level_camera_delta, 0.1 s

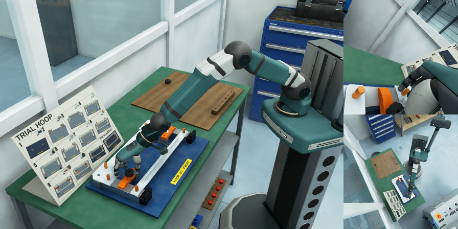R -166 841 874, -15 99 -6, -92 -16 -35, 36, tips 15 9 125, 15 77 126, 6 44 74. Base. Camera 1746, 0 55 83, 100 -1 0

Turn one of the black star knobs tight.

R490500490500499500484t503507500i500500500m500500500 B500500500
